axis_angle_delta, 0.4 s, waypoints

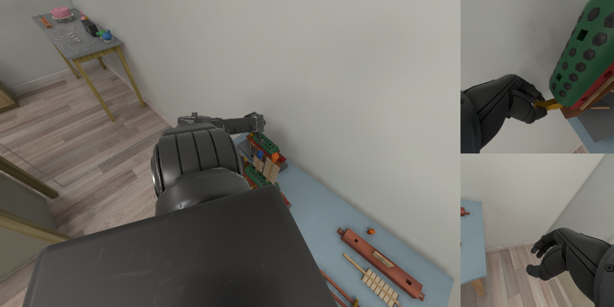R 362 -418 251, 9 24 -97, 94 -35 0, 22, tips 13 22 104, 20 57 106, 5 57 105, -8 33 56, -18 33 50. L 377 691 122, -23 52 -82, -92 -40 0, 8, tips 14 -28 104, 20 -48 106, 6 -49 105, -9 -36 47, -18 -35 43. Base. Head 73 52. Camera 73 72 789, 17 59 -79, 96 -29 0

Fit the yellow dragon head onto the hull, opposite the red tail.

right position: 0.0 0.0 0.0; rotation: 1.00 -0.08 0.00 0.1; gripper: 2.2; thumb: 0.0 0.0 0.0; index: 0.0 0.1 0.0; ring: 0.0 0.0 0.0; little: 0.0 0.0 0.0
left position: 0.0 0.1 -0.2; rotation: -0.74 -0.32 -0.59 1.4; gripper: 0.0; thumb: 0.2 -1.3 -0.4; index: -0.2 0.8 -0.3; middle: 0.0 0.5 -0.2; ring: 0.0 0.0 0.0; little: 0.0 0.0 0.1
base: 0.0 0.0 0.0
